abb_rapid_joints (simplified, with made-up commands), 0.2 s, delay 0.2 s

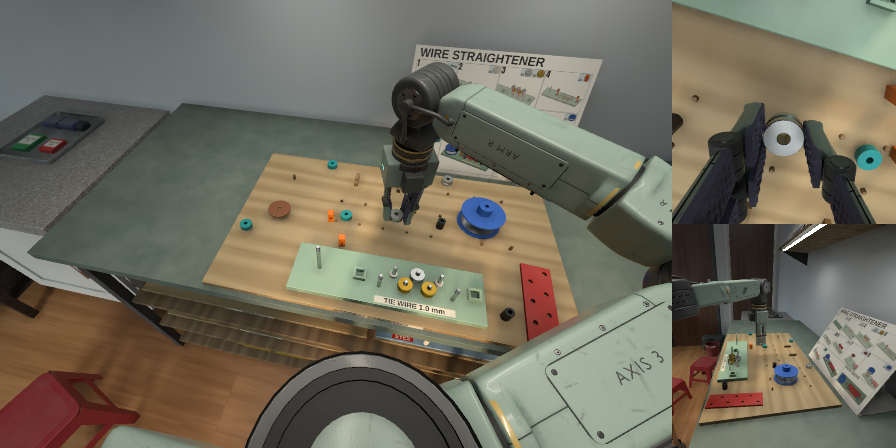R joints 63 101 -81 118 -77 92 40, 649 -19 864, 1 0 -100, -27 96 0, 26. Torso joints 592. Base. Camera 231 16 1316, 62 13 -77, 21 -98 0
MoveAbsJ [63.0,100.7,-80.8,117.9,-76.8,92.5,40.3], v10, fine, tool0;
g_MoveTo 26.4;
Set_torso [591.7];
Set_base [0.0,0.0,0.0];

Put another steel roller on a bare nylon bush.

MoveAbsJ [72.4,96.0,-76.1,133.2,-76.2,96.0,12.2], v400, fine, tool0;
g_MoveTo 22.8;
Set_base [-0.1,-0.3,0.0];
